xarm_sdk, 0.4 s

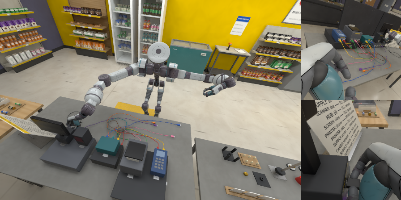R 1007 -566 102, 51 -5 -86, -17 -98 -4, 5, tips 21 39 133, 27 74 135, 9 55 79. L 443 520 346, -21 -74 -64, -97 26 1, 10, tips 24 -37 133, 26 -80 135, 9 -54 93. Base. Camera 1440 126 1013, -74 -9 -67, -20 98 9
right.set_servo_cartesian([1007.0, -566.1, 101.9, -177.5, -30.4, -11.1])
right.set_gripper_position(39)
right.move_thumb(20.9, 39.1, 132.6)
right.move_index(26.6, 74.4, 135.4)
right.move_middle(8.8, 55.5, 78.5)
left.set_servo_cartesian([442.7, 520.2, 345.9, 178.8, -49.9, -104.2])
left.set_gripper_position(69)
left.move_thumb(24.2, -36.8, 133.2)
left.move_index(25.9, -79.9, 135.5)
left.move_middle(8.9, -53.9, 92.7)
base.move(0.0, 0.0, 0.0)

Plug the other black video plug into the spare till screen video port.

right.set_servo_cartesian([1005.3, -566.1, 103.1, -177.5, -30.6, -11.1])
right.set_gripper_position(57)
right.move_thumb(21.1, 36.7, 131.9)
right.move_index(26.5, 76.0, 134.7)
right.move_middle(8.8, 55.4, 78.6)
left.set_servo_cartesian([442.5, 520.1, 346.1, 178.8, -49.9, -104.2])
left.set_gripper_position(72)
left.move_thumb(23.6, -36.5, 133.2)
left.move_index(26.1, -80.3, 135.6)
left.move_middle(8.9, -53.9, 92.8)
